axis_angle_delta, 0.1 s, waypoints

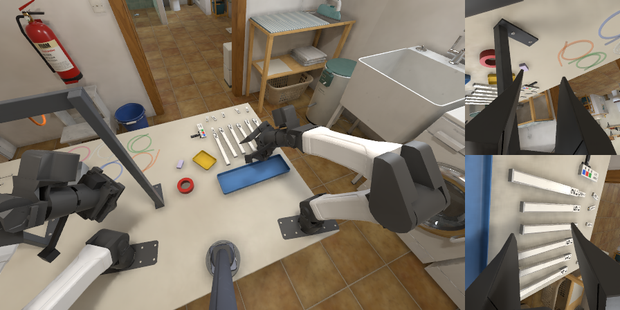R 336 -137 106, 57 46 -69, 52 45 73, 59. L 166 292 166, 55 -14 -82, 62 73 29, 40. Camera -86 -13 638, 60 -10 -79, -17 -99 0

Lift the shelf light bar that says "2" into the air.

right position: 0.8 0.6 -0.5; rotation: -0.78 -0.31 0.55 5.9; gripper: 5.6
left position: -0.5 -2.1 1.1; rotation: -0.59 -0.18 -0.79 8.1
